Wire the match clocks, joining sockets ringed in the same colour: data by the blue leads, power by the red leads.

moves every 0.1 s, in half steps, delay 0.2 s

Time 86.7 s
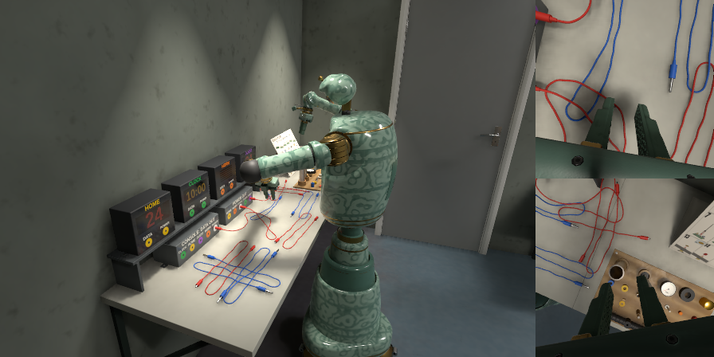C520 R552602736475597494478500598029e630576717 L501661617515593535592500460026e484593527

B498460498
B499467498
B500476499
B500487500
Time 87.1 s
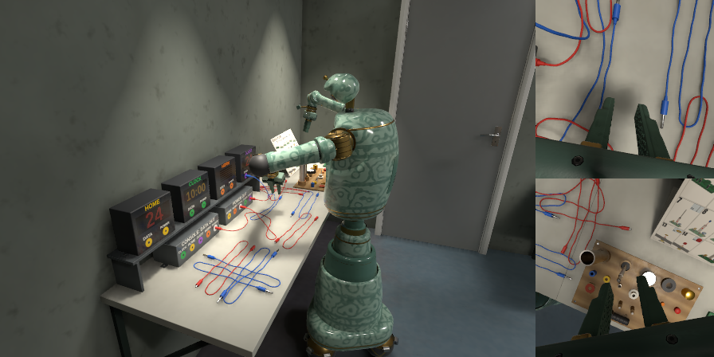C520 R561602754475597494478501598029e638576734 L509661634515593534592500460026e492593544

hold
hold
hold
hold
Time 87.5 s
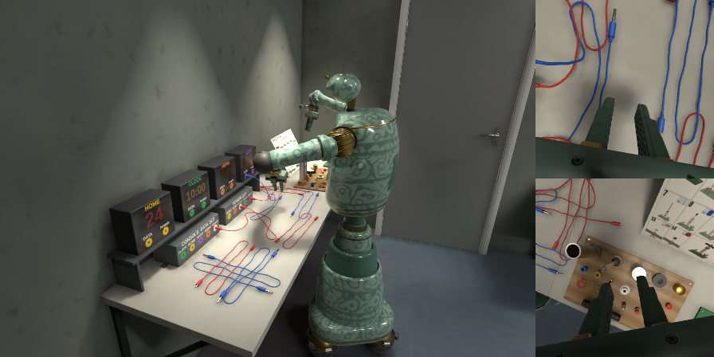C520 R564602760475597494478501598029e641576740 L512661640515593534592500460026e494593551

hold
L500502508
L500504518
L499510536
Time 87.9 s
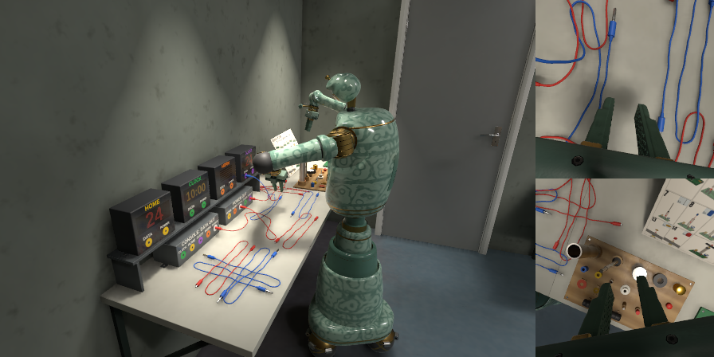C520 R564602760475597494478500598029e641576740 L512661640515593534592500460026e494593551

L501514552
L500518566
L498520574
L498520570
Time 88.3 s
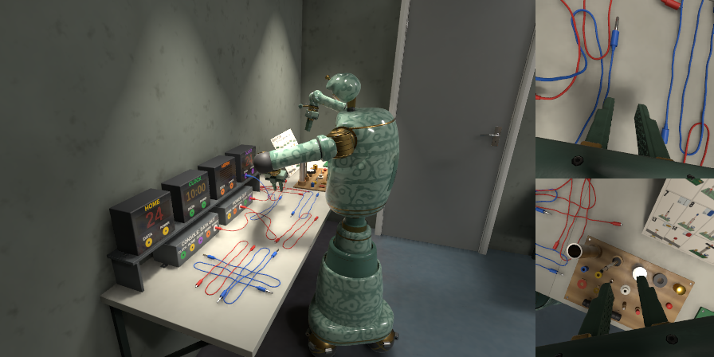C520 R564602759475597494478500598029e641576740 L512663647515593534592500460026e495595558

L498516560
L499512542
L501506526
L500502512
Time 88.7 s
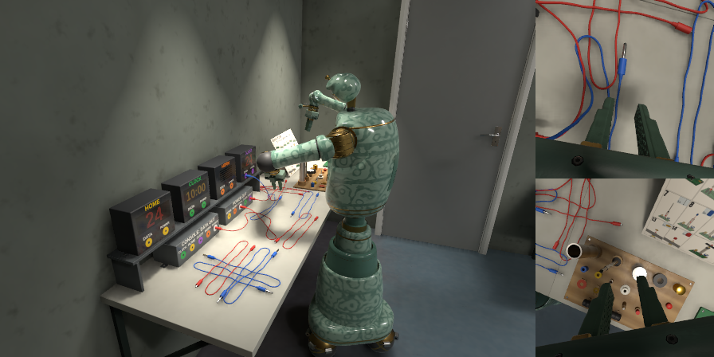C520 R564602760475597494478500598029e641576740 L512667662515593534592500460026e498599573

hold
L500500500
hold
hold
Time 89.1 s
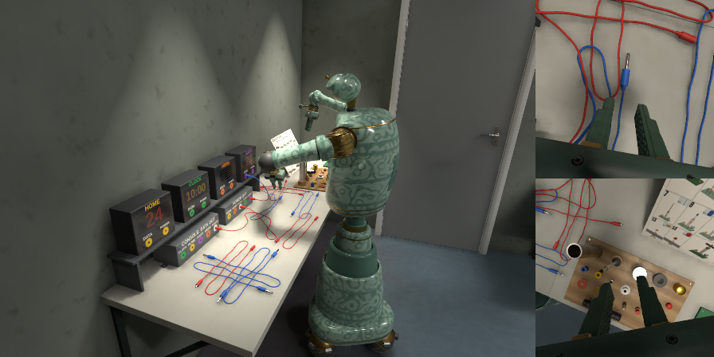C520 R564602759475597494478500598029e641576740 L511668665515593534592500460026e499600576

L504506506
L506516514500498500497
L511532524500494500500
L513544532500490500500
L515548536500490500500
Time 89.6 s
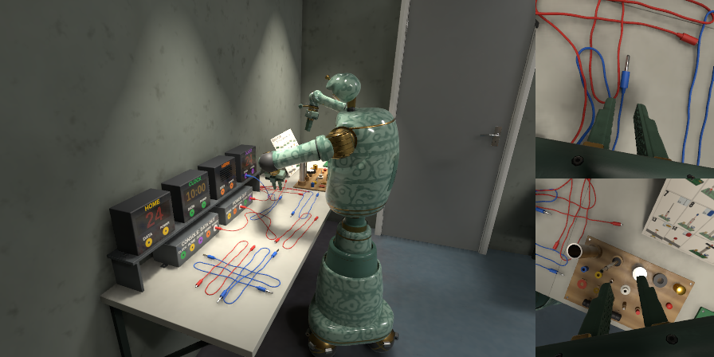C520 R564602759475597494478500598029e641576740 L512669666515593534592500460024e500601578

L513548532500492502500
L509544522
L506538512500498500497
L502526504502498500497
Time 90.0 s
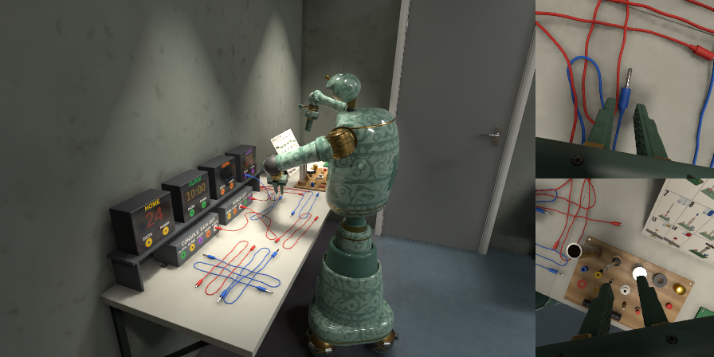C520 R564602760475597494478500598029e641576740 L515680674513593535594500466023e506607586

L500516500
L500508498
hold
hold
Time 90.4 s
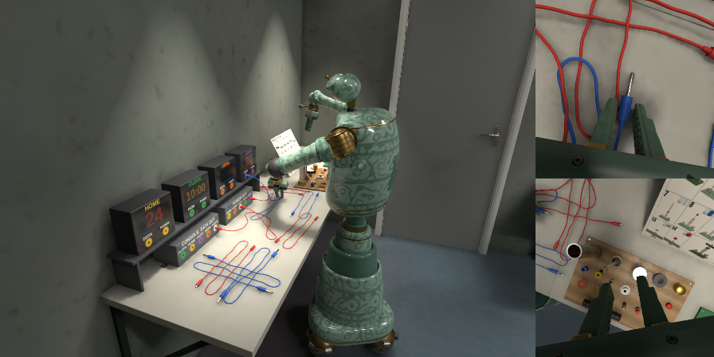C520 R564602759475597494478500598029e641576740 L515686676512593535595500467020e509611588

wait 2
L500500500
L502504498
L502506498
L502508498
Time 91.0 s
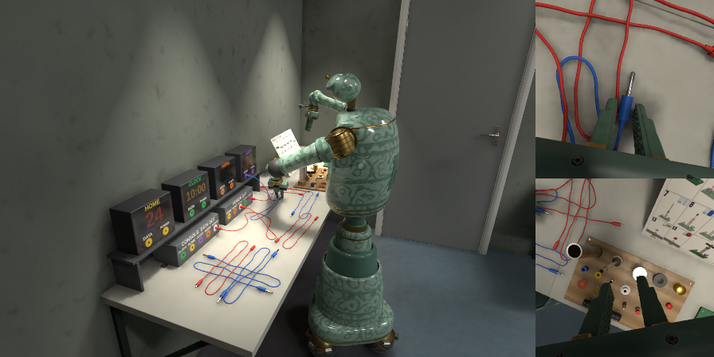C520 R564602759475597494478500598029e641576740 L515687676512593536595500468020e509611588

L500510500
L500498500
hold
L500498500
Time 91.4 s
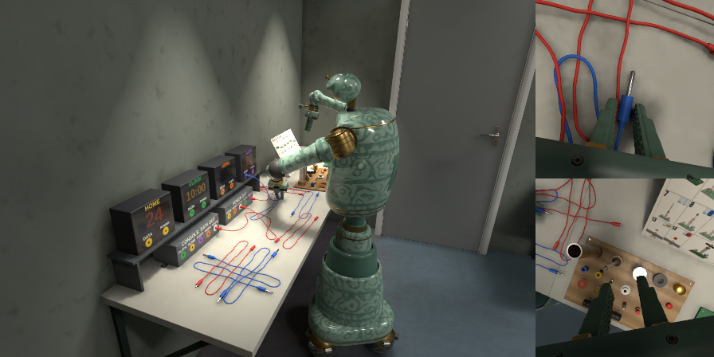C520 R564602759475597494478500598029e641576740 L515688676512593536595500468021e510612588

hold
hold
hold
L500498500500500500480
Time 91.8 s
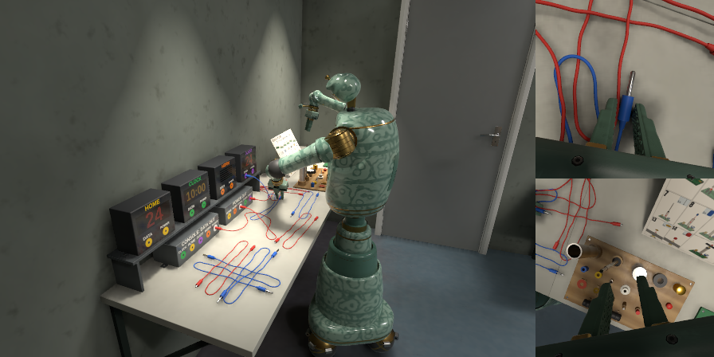C520 R564602759475597494478500598029e641576740 L516688676512593536595500468020e510612588

hold
hold
L502500498
hold
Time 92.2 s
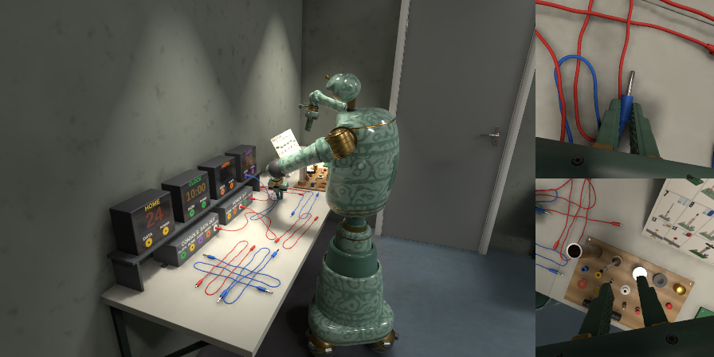C520 R564602759475597494478500598029e641576740 L516688676512593536595500468013e510612588

hold
L500500500
hold
hold
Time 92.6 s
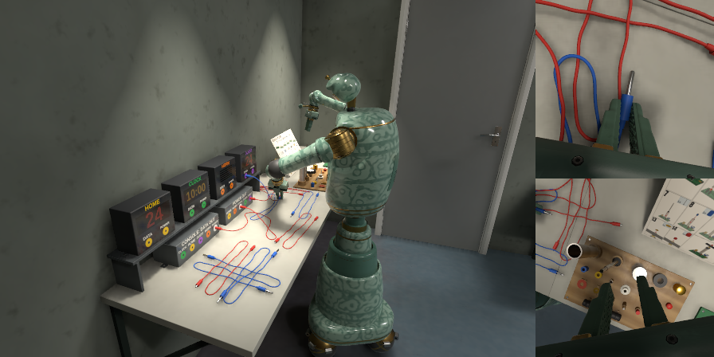C520 R564602759475597494478500598029e641576740 L516688675512593536595500468012e510612588

hold
hold
hold
hold
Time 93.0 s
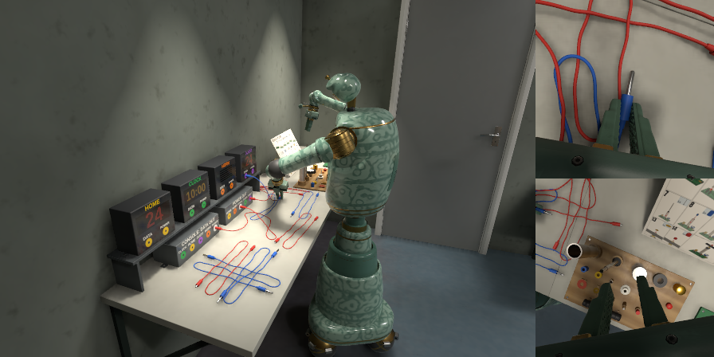C520 R564602759475597494478500598029e641576740 L516688676512593536595500468013e510612588

hold
hold
hold
hold
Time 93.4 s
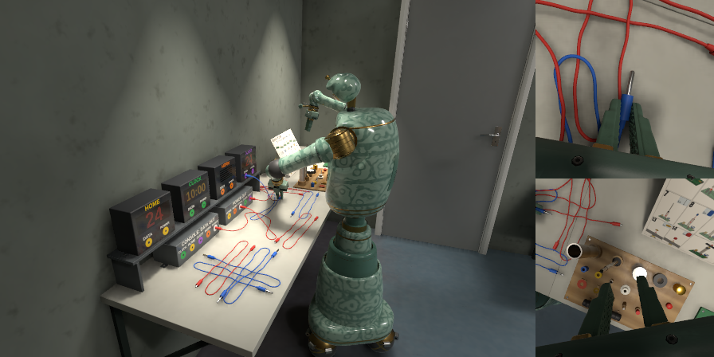C520 R564602759475597494478500598029e641576740 L516688676512593536595500468013e510612588

hold
hold
hold
hold
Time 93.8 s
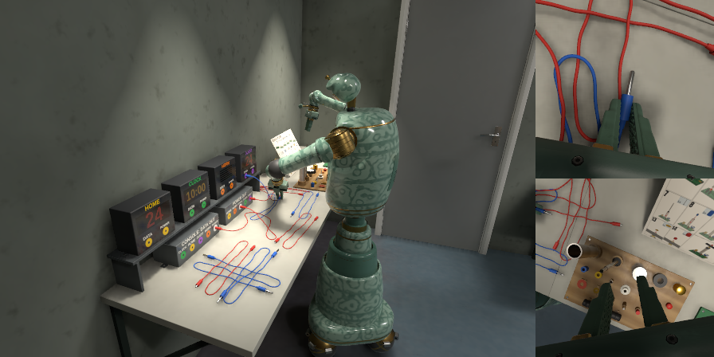C520 R564602759475597494478500598029e641576740 L516688676512593536595500468012e510612588

hold
hold
hold
L500496498
L500492496
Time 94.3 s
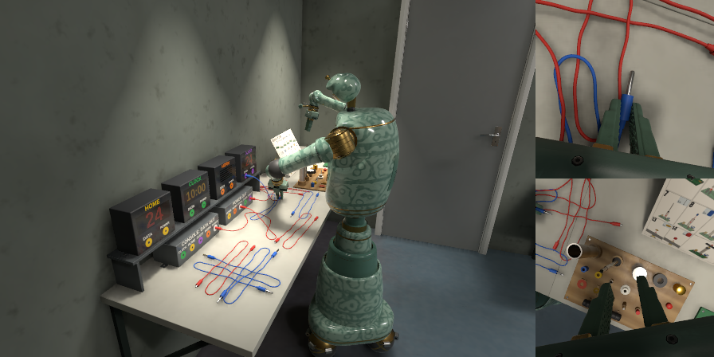C520 R564602759475597494478500598029e641576740 L516688676512593536595500468013e510612588

L500490496
L500488494
L498488494
L498488494
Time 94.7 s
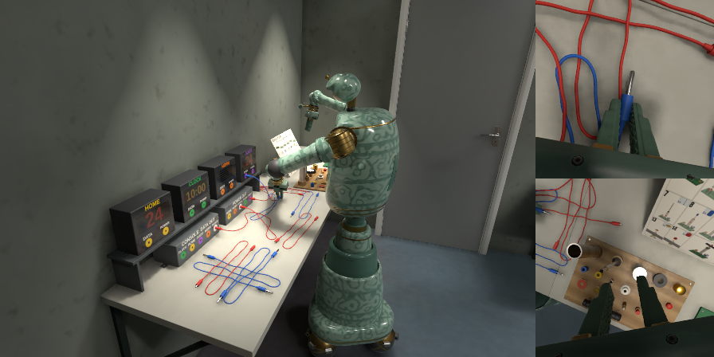C520 R564602759475597494478500598029e641576740 L516686675512593536595500467013e509611587

L500488496
L500490494
L498490494
L498488494
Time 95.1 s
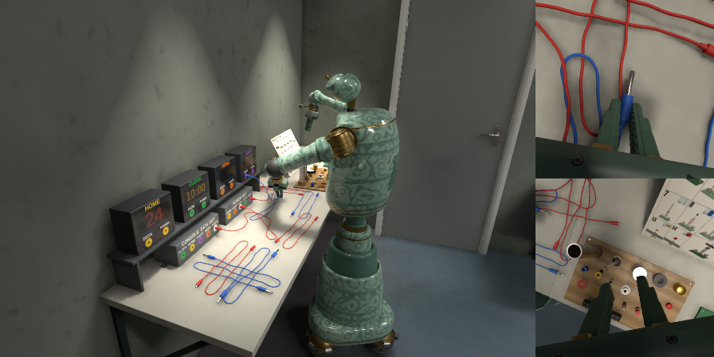C520 R564602759475597494478500598029e641576740 L515684674512593536595500468013e507610586

L498488496
L500488496
L500488494
L498488494
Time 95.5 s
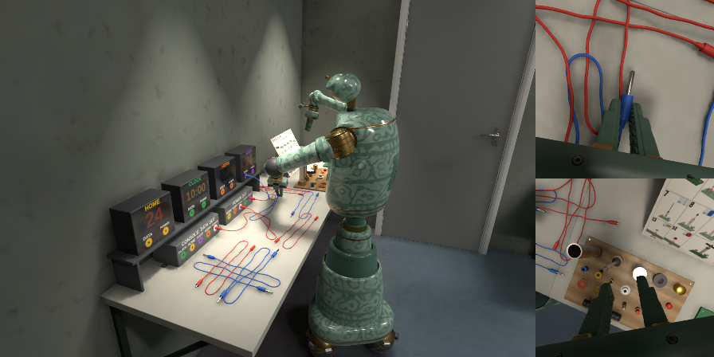C520 R564602759475597494478500598029e641576740 L515682673512593536595500468013e506609584

L498488494
L498488494
L498490496
L500490496
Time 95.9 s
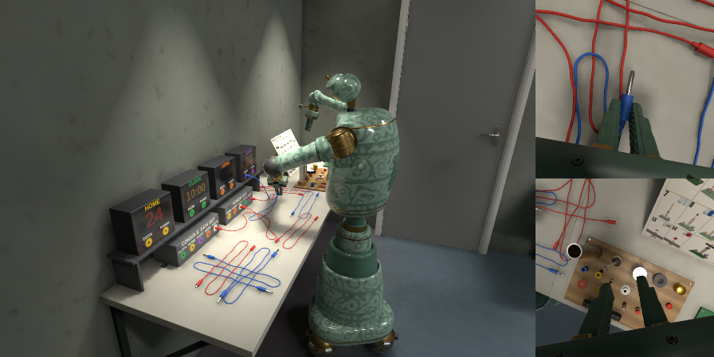C520 R564602759475597494478500598029e641576740 L515679672512593536595500468013e505607583

L500488494
L498488494
L498488496
L500490496
